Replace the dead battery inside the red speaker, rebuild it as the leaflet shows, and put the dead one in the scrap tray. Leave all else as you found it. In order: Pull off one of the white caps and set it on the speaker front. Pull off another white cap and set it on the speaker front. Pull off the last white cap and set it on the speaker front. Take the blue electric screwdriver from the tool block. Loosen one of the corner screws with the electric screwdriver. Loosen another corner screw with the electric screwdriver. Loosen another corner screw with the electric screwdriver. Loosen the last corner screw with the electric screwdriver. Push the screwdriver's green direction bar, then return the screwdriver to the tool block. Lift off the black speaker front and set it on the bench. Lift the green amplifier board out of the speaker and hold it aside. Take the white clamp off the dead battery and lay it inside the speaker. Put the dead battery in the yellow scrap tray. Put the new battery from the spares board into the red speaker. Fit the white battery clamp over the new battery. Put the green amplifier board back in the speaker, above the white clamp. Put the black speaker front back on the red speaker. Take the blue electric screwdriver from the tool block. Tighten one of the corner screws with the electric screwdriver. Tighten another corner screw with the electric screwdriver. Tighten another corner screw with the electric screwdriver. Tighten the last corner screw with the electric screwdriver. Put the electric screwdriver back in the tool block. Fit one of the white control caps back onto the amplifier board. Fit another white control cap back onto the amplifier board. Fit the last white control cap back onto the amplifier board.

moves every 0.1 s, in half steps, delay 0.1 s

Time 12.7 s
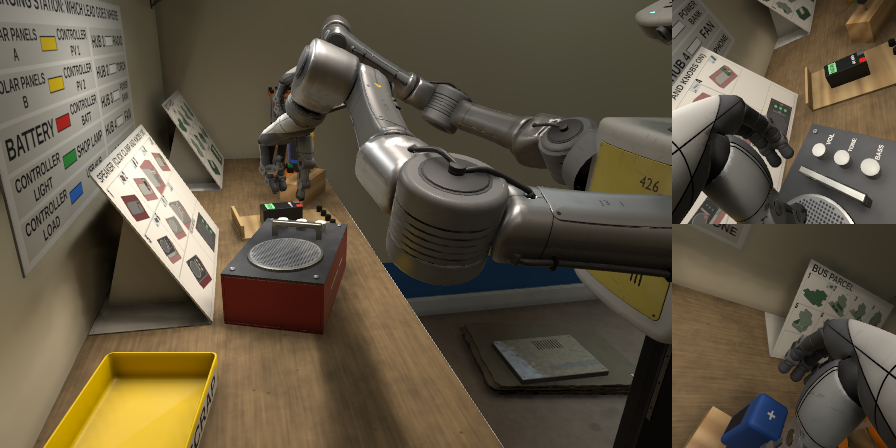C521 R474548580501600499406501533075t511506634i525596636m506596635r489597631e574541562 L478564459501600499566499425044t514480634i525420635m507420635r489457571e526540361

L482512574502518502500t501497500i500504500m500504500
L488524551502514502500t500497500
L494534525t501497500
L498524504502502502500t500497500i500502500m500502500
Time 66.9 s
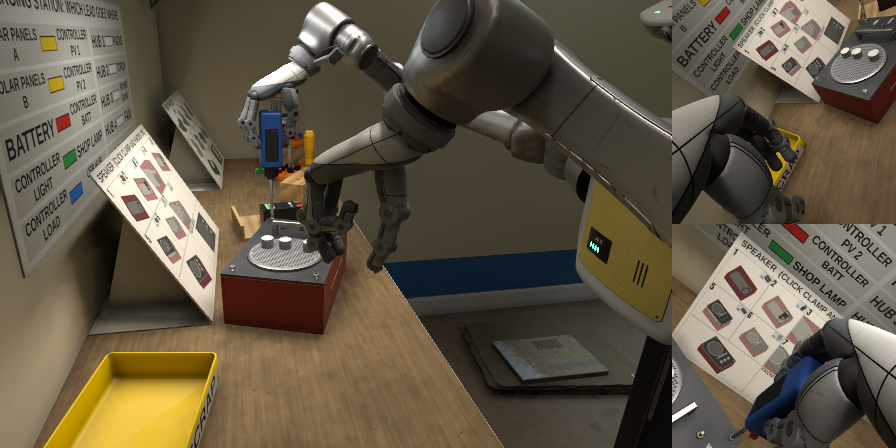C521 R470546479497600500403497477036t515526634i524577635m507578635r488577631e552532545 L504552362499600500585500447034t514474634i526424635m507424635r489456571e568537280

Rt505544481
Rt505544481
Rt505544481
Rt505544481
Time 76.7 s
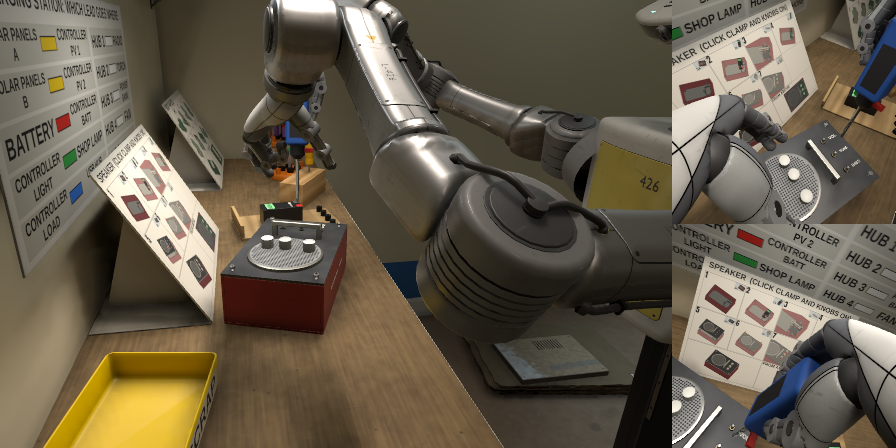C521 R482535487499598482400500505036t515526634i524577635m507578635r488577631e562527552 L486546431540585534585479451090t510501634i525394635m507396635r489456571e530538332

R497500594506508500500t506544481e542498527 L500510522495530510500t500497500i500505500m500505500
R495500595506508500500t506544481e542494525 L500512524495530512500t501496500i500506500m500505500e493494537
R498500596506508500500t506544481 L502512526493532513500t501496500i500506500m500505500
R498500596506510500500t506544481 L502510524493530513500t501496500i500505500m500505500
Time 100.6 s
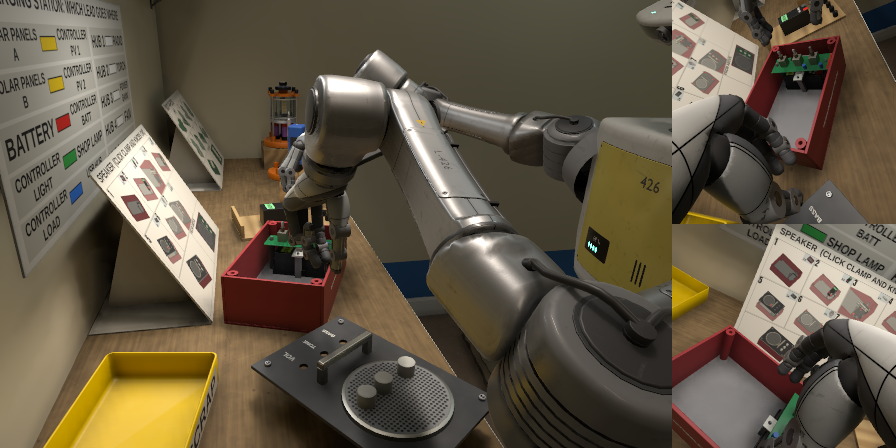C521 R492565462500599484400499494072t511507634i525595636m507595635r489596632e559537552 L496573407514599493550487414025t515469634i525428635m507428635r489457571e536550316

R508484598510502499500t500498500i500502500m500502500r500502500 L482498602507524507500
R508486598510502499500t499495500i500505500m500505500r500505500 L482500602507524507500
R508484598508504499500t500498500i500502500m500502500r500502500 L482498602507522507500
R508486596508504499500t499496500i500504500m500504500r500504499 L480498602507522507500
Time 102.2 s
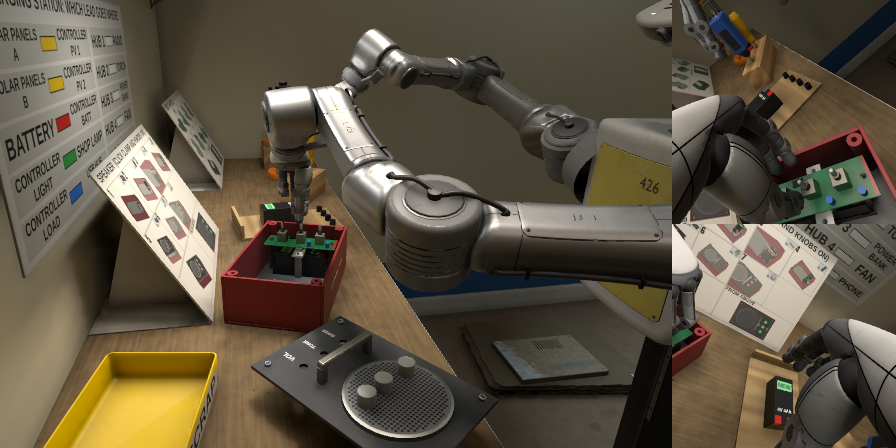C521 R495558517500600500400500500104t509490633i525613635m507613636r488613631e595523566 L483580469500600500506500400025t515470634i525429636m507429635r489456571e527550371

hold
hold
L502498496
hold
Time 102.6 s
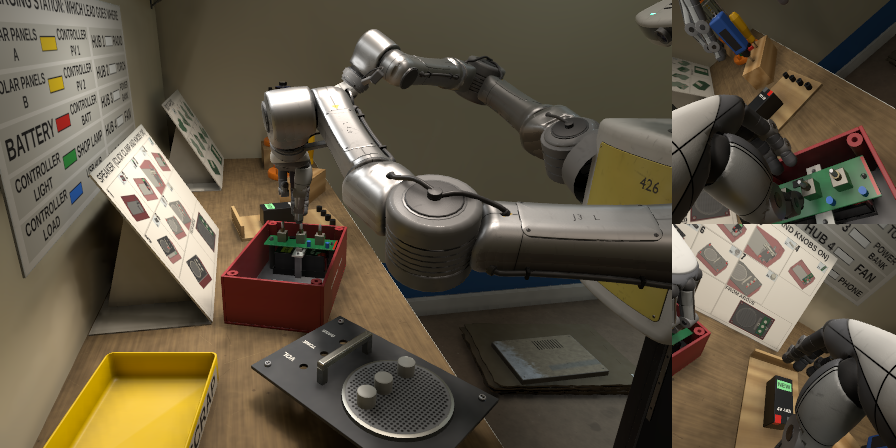C521 R495558517500600500400500500104t509490633i525613635m507613636r488613631e594523566 L483580469500600500506500400025t515470634i525429636m507429635r489456571e527550371

L502498498
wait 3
Rr500491501
Rr499460495
Rr500435467
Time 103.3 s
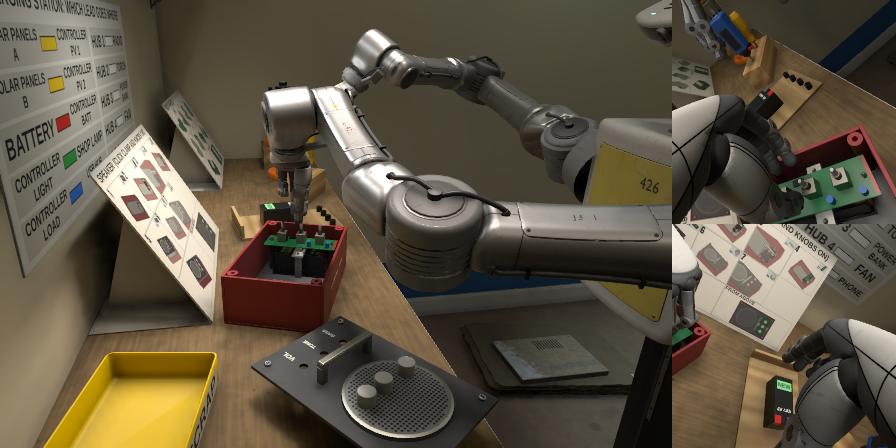C521 R495558517500600500400500500104t509490633i525613635m507613636r488596632e594523566 L483580469500600500506500400025t515470634i525429636m507429635r489456571e527550371

Rr501446447
Rr502476454
hold
Rr501499492
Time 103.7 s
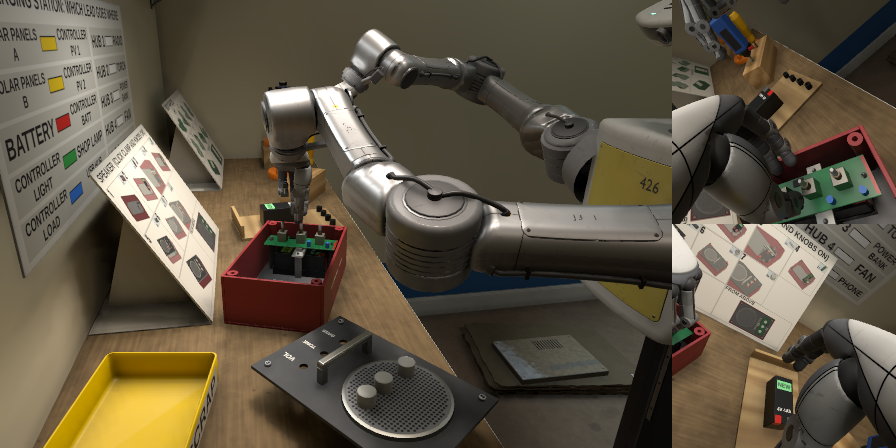C521 R495558517500600500400500500104t509490633i525613635m507613636r489543577e594523566 L483580469500600500506500400025t515470634i525429636m507429635r489456571e527550371

Rr500501495
Rt500503501i500497501r500501496 L502510498
Rt500502501m500497500 L502530498
L502546500
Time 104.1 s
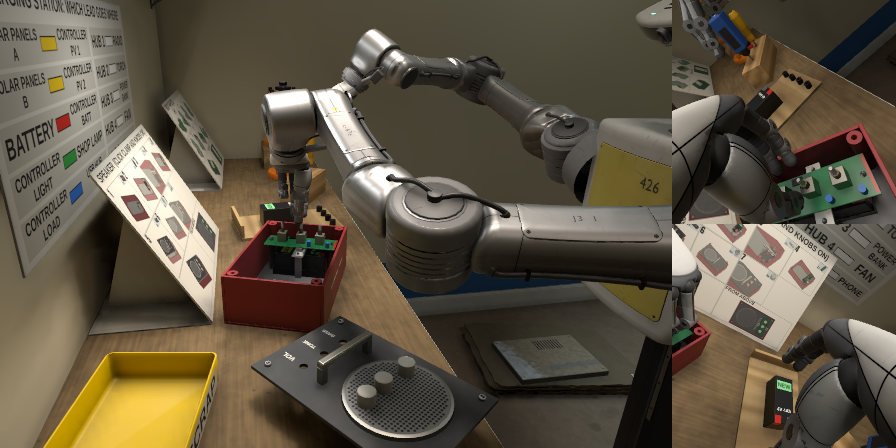C521 R495558517500600500400500500103t509492634i525610635m507612636r489543572e594523566 L483583469500600500506500400025t515470634i525429636m507429635r489456571e527552371

L502548500
L502536498
L504516498
hold
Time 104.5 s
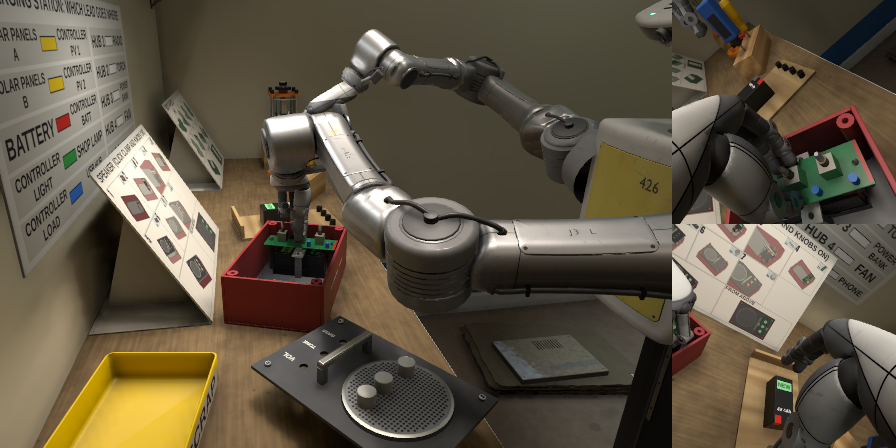C521 R495558517500600500400500500102t509492634i525610636m507610636r489543571e594523566 L483591469500600500506500400025t515470634i525429636m507429635r489456571e527557371

hold
Rt500503500i500497500m500497500 Lt500497500i500503499m500503500
Rt500504501i500499500m500499500 Lt500495499i500504499m500501500
Rt500511502i500496501m500495500r500501498 Lt500499500i500502500
Rt500499500i500501500m500500499r500501500 Lt500499500m500501500
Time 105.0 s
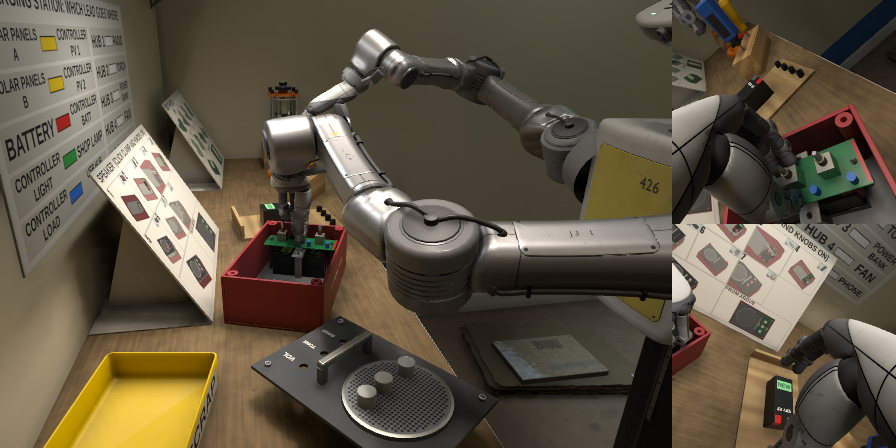C521 R495558517500600500400500500094t510498635i525607636m507608636r489544571e594523566 L483591469500600500506500400020t516467634i525432635m507430635r489456571e527557371

Rt499505500i500497500m500497500r500500499 Lt500492498i500503499m500504499r500500499
Rt499495498i501501499m500501500r500499501 Lt500501500i501500500m500500501r500500501
Rt499501500i501500500m500497500 Lt500499500i500502500m500501500r500500501
Rt499496499i500502500m500501500r500500501 Lt500495499i499504499m500502499r500500498
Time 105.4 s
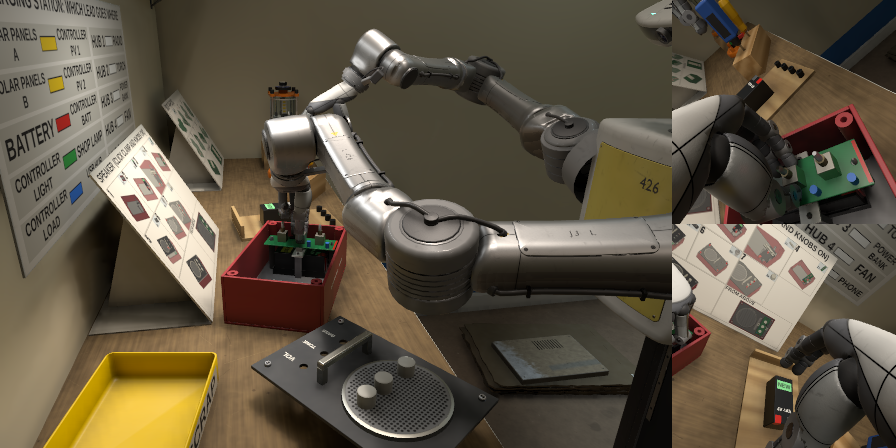C521 R495558517500600500400500500093t510498634i526606636m507606635r489543571e594523566 L483591469500600500506500400017t516465633i526432635m507432635r489457571e527557371

Rt500501500i500498500m500498500 Lt501487496i499507498m500506497r500500497
Rt500503500m500498500r500500499 Lt501482494i499509497m499508497r500500497
Rt500499499i500501499m500499500r500500499 Lt501484495i499510497r500500497
Rt500498500i500501500m500499500r500500501 Lt501485495i498512496m500503499r500500497
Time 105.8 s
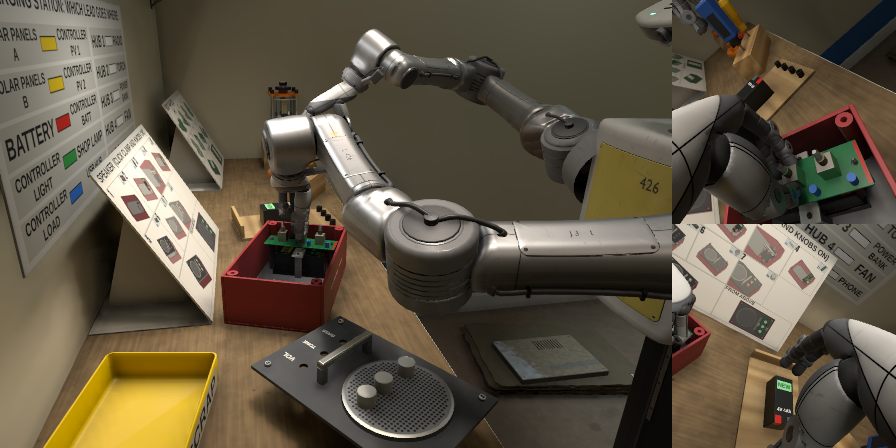C521 R495558517500600500400500500090t510499634i526605636m507604635r489543571e594523566 L483591469500600500506500400008t517461632i526433635m506439632r489456568e527557370

Rt500507501i500496501m500496500r500500499 Lt500485495i497514496m500501500r500500497
Rt500501500i500498500m500501500r500500501 Lt500485495r500499497
Rt500501499i500498499m500499500 Lt500485494i498515495r500499497
Rt499498500i500501500m500498500r500500501 Lt500484494m500501500r500499497
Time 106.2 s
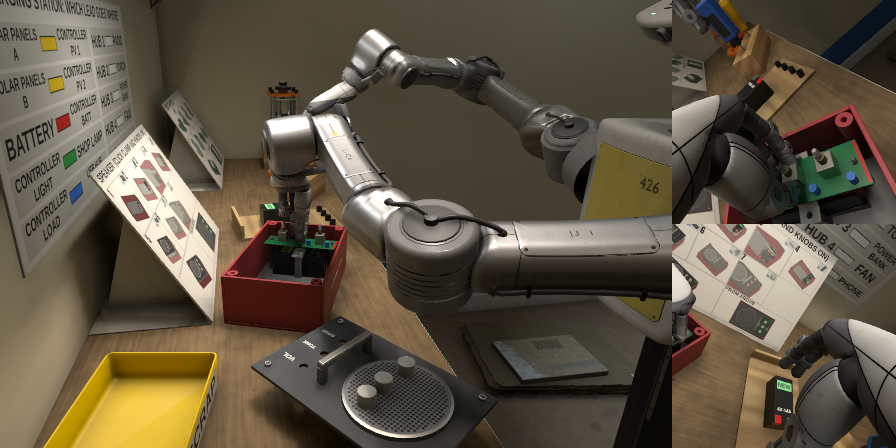C521 R495558517500600500400500500087t510500634i526603636m507603635r489543571e594523566 L483591469500600500506500400008t517461633i525433636m506440632r489456564e527557370

Rt500508501i500497501m500493500r500500498 Lt500484494r500499497
Rt500499500i500499500m500499500r500500499 Lt500484494
Rt500506500i500496500m500498500r500500499 Lt500484494i497515495r500499499
Rt500513500i499492500m500495500r500500497 Lt500484494r500499499
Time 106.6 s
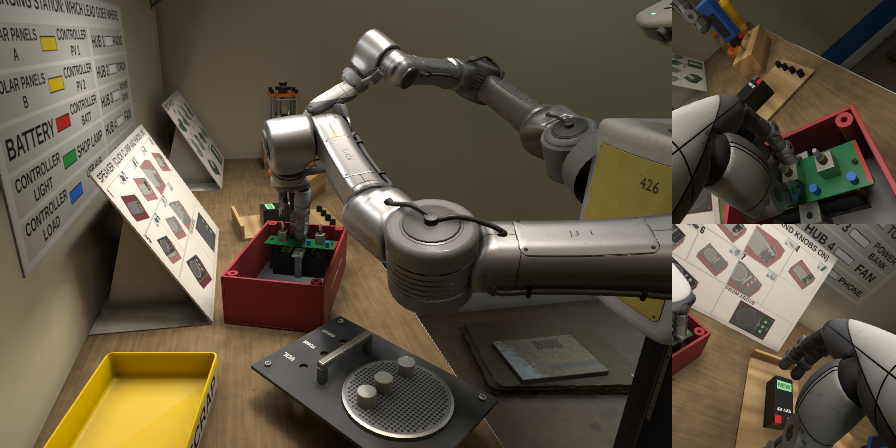C521 R495558517500600500400500500082t511502635i526601636m507599635r489543570e594523566 L483591469500600500506500400008t517460633i527433636m506440632r489455561e527557370

Rt500497499i500501500m500502500r500500501 Lt500484494
Rt499493499 Lt500484494
Rt499494499i500502499m500502500 Lt500484494i497516494
Lt500484494m501500500
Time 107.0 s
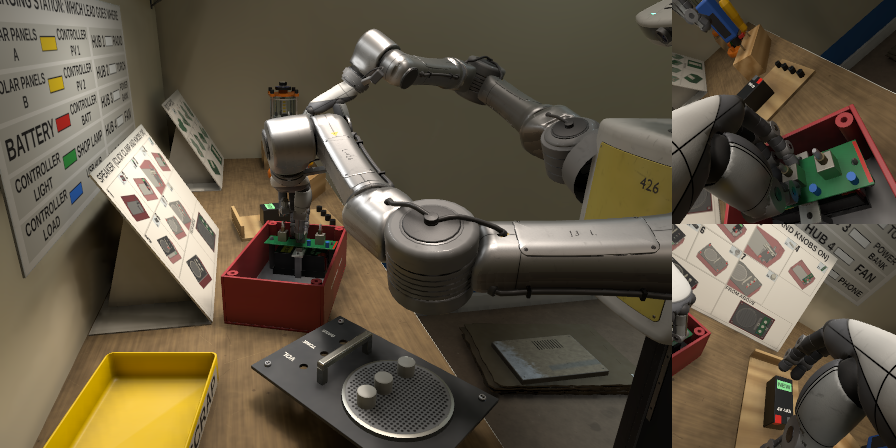C521 R495558517500600500400500500083t511502634i526601636m507600635r489543571e594523566 L483591469500600500506500400008t517461633i526433636m506440632r489454560e527557370

Ri500498500 Lt500484494
Lt500484494
Lt500484494
Lt500484495m500500501
Rt500503500i500497500m500497500 Lt500484495
Rt500505500i500498500 Lt500484494
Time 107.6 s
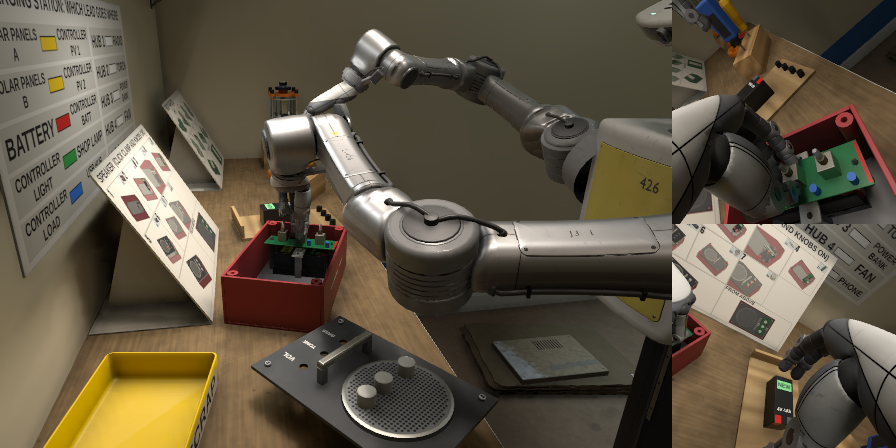C521 R495558517500600500400500500079t511503634i525599636m507599635r489543571e594523566 L483591469500600500506500400008t517461633i527434636m507440633r489454560e527557370

Rt500501500i500500499m500499500 Lt500483494
Rt500502500i500499500m500499500 Lt500483494
Rt500508500i500496500m500495500r500500498 Lt500484494
Rt500501500i500497500m500499500r499500500 Lt500484494
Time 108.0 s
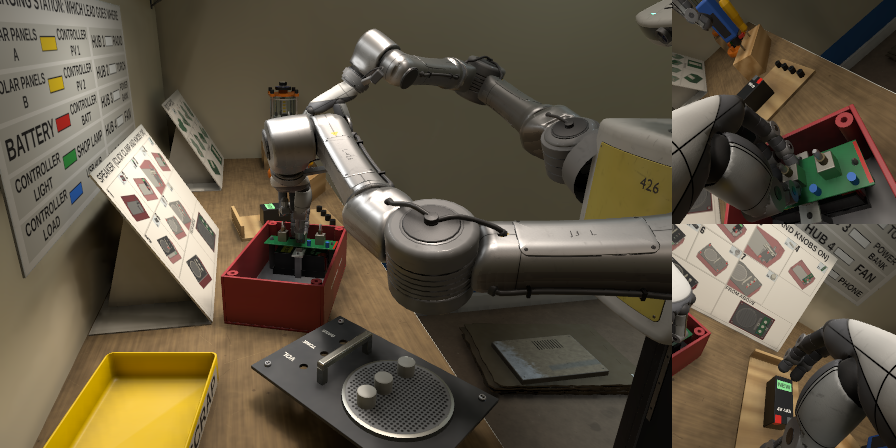C521 R495558517500600500400500500070t512509634i525595635m507595635r489543571e594523566 L483591469500600500506500400008t517461633i527434636m507440633r489454560e527557370

Rt500501500m500499500r500500501 Lt500484494
Rt500498500i500499500r500500501 Lt500484494
Rm500499500 Lt500484494
Lt500484494
Lt500484494
Lt500484494
Lt500484494i496516494
L502494498t500484494m500499500
L502488498t500484494
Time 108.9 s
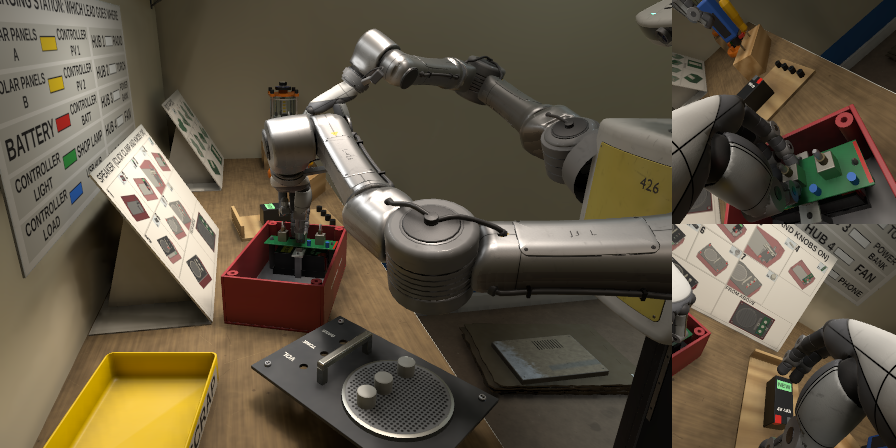C521 R495558517500600500400500500068t512509634i525593635m507593635r489543571e594523566 L483591469500600500506500400008t517461633i526433636m507440633r489454560e527557371

L502476498t499484494
L502466496t499484494i498517494
L502458496t499484494
L504454496t499484494
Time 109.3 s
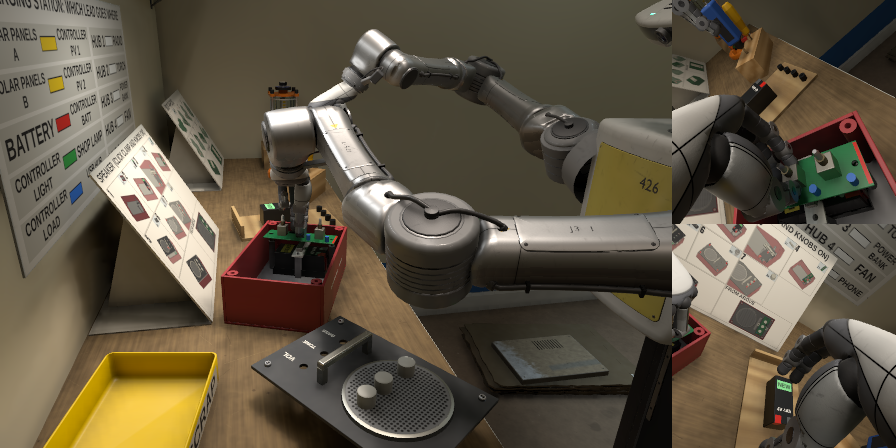C521 R495558517500600500400500500068t512509634i525593635m507593635r489543571e594523566 L483585469500600500506500400008t517461633i526434636m507439633r489454560e527553371

L504442494t499484494
L503424492t499484494
R501502486500502502500t500502500i500497500m500497500 L512424471500498500500t499484494e498456478
R495510468500504502500t500505500r500500499 L527444438500494500500t499484494
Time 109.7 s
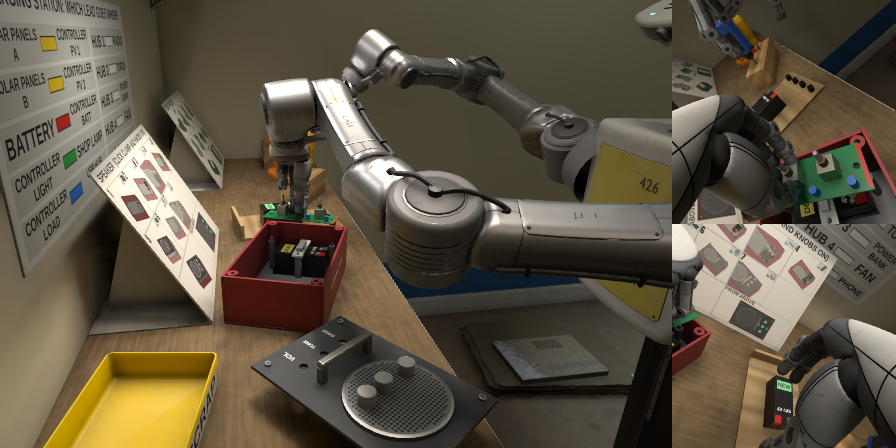C521 R495558516500600500400500500067t512509634i525592635m507593635r489543571e594523566 L484570466500600500506500400008t517461633i526434636m507439633r489454560e526545369

R492516450502504502500t500501500i500499500m500499500r501500500 L533470411500492500500t499484494
R490520445502504504500t500502500i500497500m500497500r500500501 L536488399500490500500t499484494
R490520447500506504500t501504500i500495500m500495500 L538496399500490498500t499484494m500500501
R492520448500506502500i500495500m500495500 L540498400500492498500t499484494
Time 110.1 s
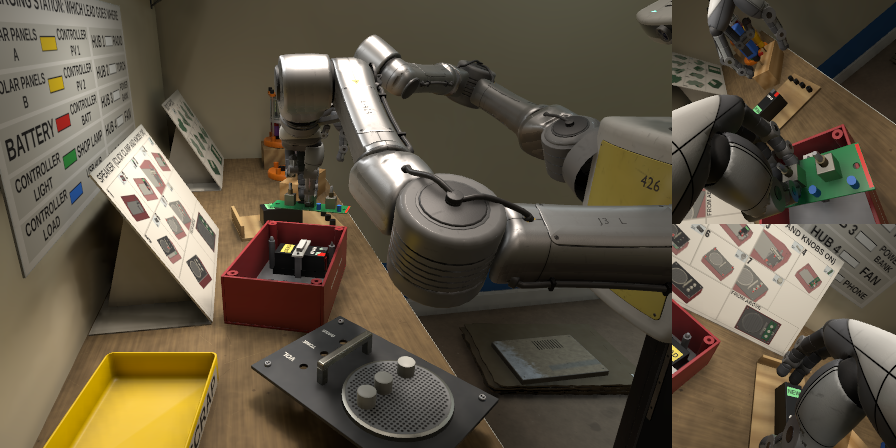C521 R493562507498600501400498503061t512512634i525589635m507589635r489543572e585527564 L490566449499600500513500401008t517461633i526434636m507439633r489454560e527547347

R492520446500506502500t501504500i500495500m500495500 L540498400500492498500t499484494
R490520447500504504500t501504500i500496500m500496500r500500499 L540498398500490498500t499484494
R490520447500504504500t501504500i500495500m500495500 L540496396500490498500t499484494
R490520447500506502500t501504500i500496500m500496500 L540498396498492498500t499484494e537504405
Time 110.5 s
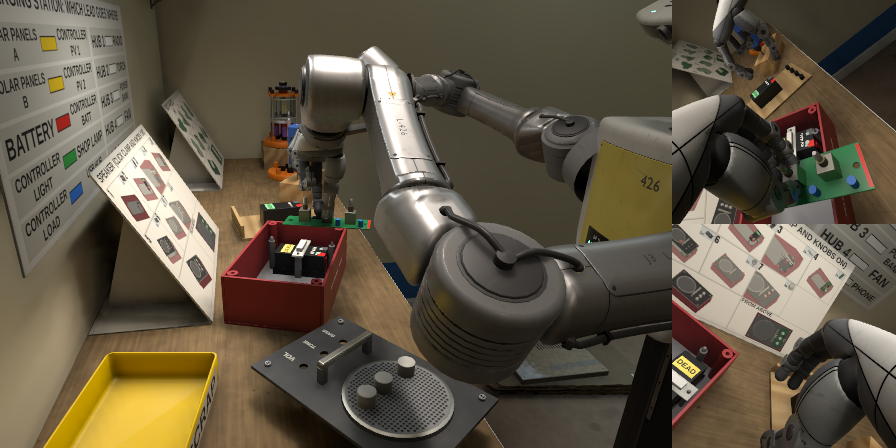C521 R490567496496600501400496507049t513518634i525583635m507583635r489543571e574533561 L498566428499600501520501402008t517461633i526434636m507439634r489454560e532551325

R492520444500506502500t501504500i500495500m500495500 L540498398498492498500t499484494e541500408
R492520444500506504500t501504500m500496500 L540498399498490496500t499484494
R490520447502504504500t501504500i500495500m500495500e445524468 L540498399500490496500t499484494
R490518447502504504500t501504500 L540496398500492498500t499484494
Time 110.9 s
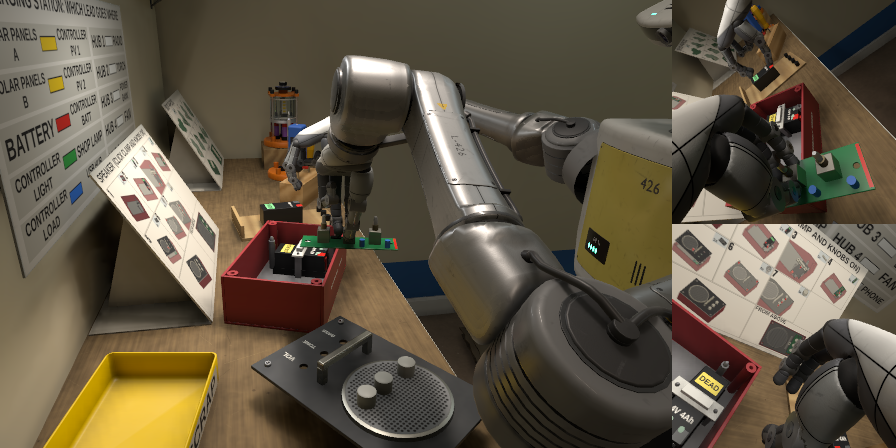C521 R488571484494600501401494512039t514523634i525577635m506577635r489543571e563539555 L506565406499600500527501404008t517461633i526434636m507439634r489454560e543551305

R492520446500506504500t501504500i500495500m500495500 L540498399500492498500t499484494
R492522448500506502500t501504500 L538498399498490498500t499484494i496517493
R490530455500504502500t501504500i500496500m500496500 L538498399498490498500t499484494
R493542462500504502500t501504500 L540498400500492498500t499484494
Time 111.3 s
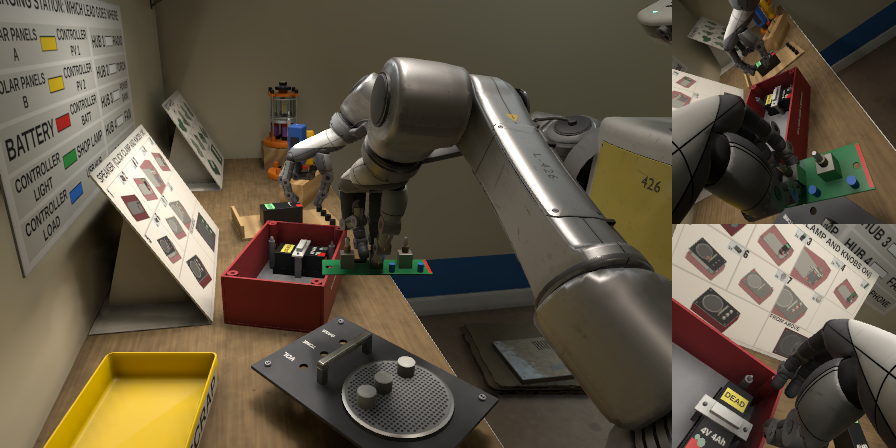C521 R485577472492600502402492516027t515528634i525571635m506571635r489543571e553544547 L515565382499600500534501406008t517461633i525434636m507439634r489454560e558550287

R496550474t500501500i500499500m500499500 L537498409500492498500t499484494
R499550488t500506499i500497500m500496499r500500499 L530498423498492498500t498484494
R502538498t500501500i501500500m500499500r500500501 L522498450t498484494
R502520502t500502500i500499500m500499500r500500501 L510498479t498484494
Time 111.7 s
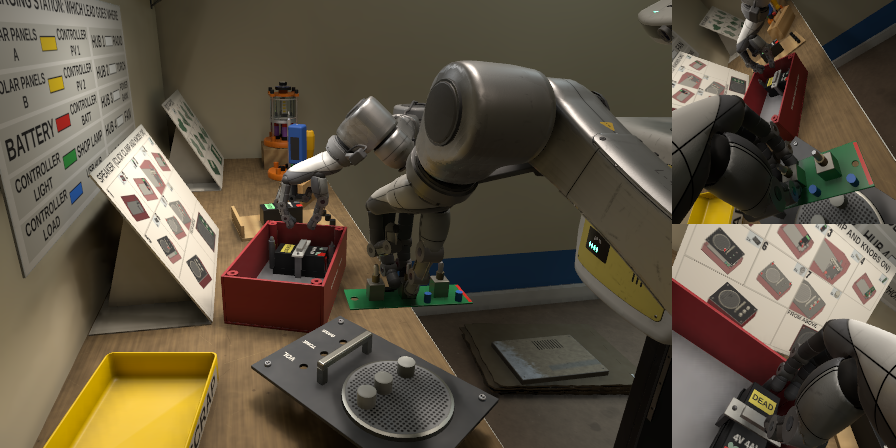C521 R484587469492600502402492517020t516532634i525568635m506568635r489543571e550551545 L521564367499600500539501408008t517461633i525434635m507440634r489454560e574547275

Rt500499500i500501500m500502500 L504500496t498484494
Lt498484494
Lt498484494
Lt498484494
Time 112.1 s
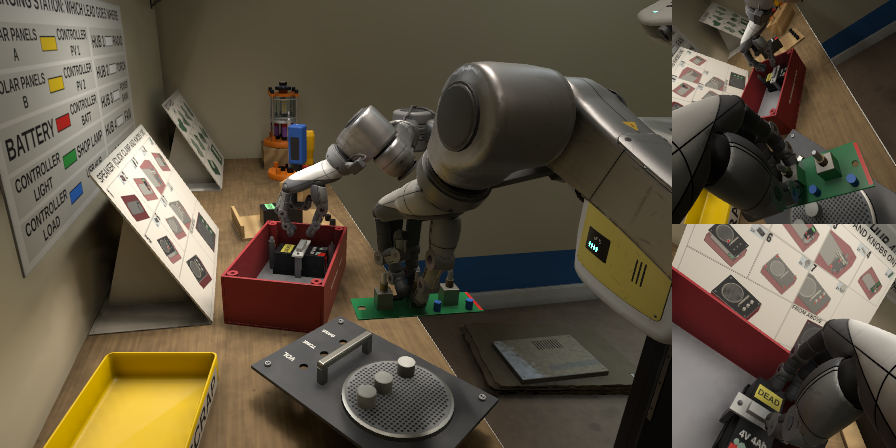C521 R484588469492600502402492517022t515532634i526569635m506570635r489543572e550552545 L521565366500600500539500408008t517461633i525434635m507440634r489454560e575547275

Lt498484494
R504498502 L504498502t498484494
R502498504 L504498504t498484494
Lt498484494
Lt498484494
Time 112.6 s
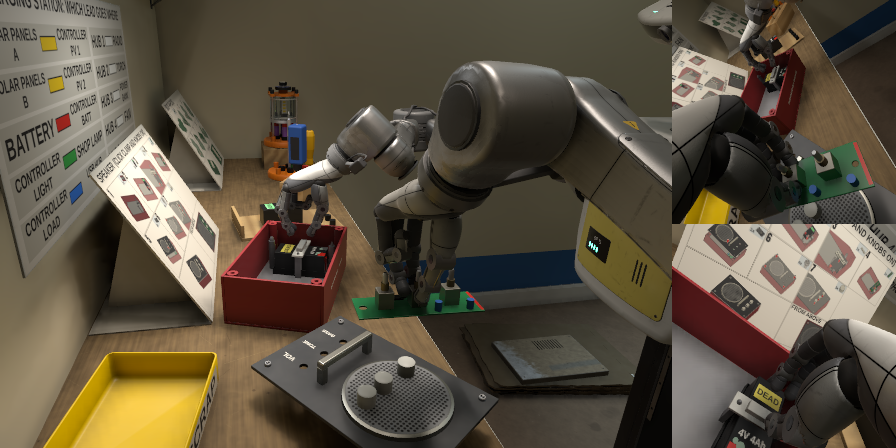C521 R484588469492600502402492517022t515532634i526569635m506570635r489543572e551552545 L522565366500600500539500408008t517461633i525434635m507440634r489454560e574547275

R502498500 Lt497484494
Ri500499500m500499500 Lt497484494
R504510500t500501500 Lt497484494
R504522500500500502500t501509498i499495499m500496499r500500498 Lt497484494
R504526500t500501500i500498500m500498500r500500499 Lt497484494
R504524500t500503500i500498500m500498500e502510502 Lt497484494
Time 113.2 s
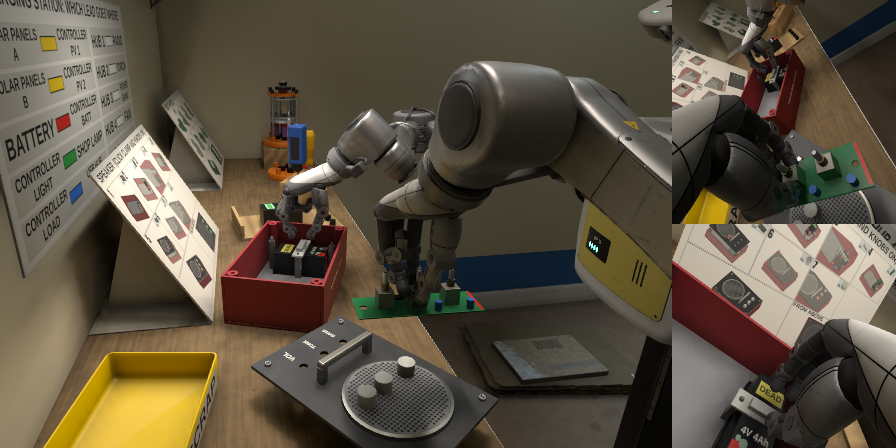C521 R484592469491600502402491517014t516536633i525566635m506567635r489543570e551554545 L522565366500600500539500408008t517461633i525434635m507440634r489454560e574547275

R502520500t501513497i499493498m500494498r500500498 Lt497484494
R502514500t500499501i500501500m500500501r500500501 L502498500t497484494
R502510500m500502501 Lt497484494
R502510500t499494501i501504501 Lt497484494
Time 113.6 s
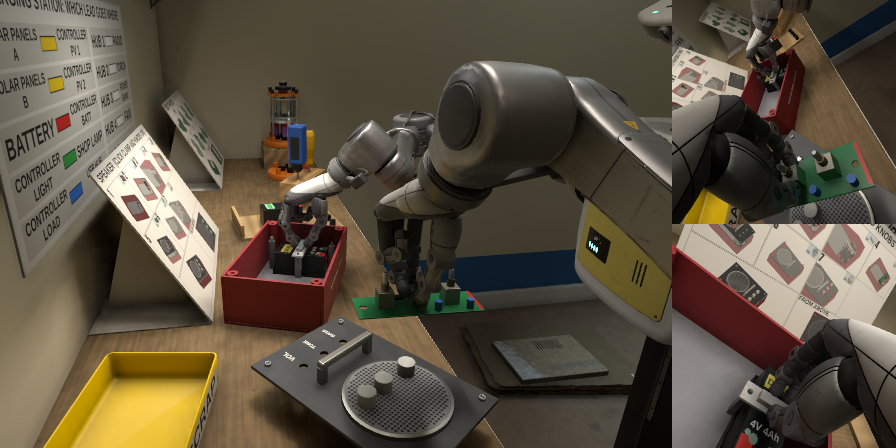C521 R484595469491600502402491517011t516538633i525565635m506565635r489543570e551555546 L522564366500600500539500408008t517461633i525434635m507440634r489454560e574547275

R500506500t499497501 Lt497484494
Ri500499500m500499500 Lt496484494
Ri500496500m500495500 Lt496484494
Ri500495500 Lt496484494
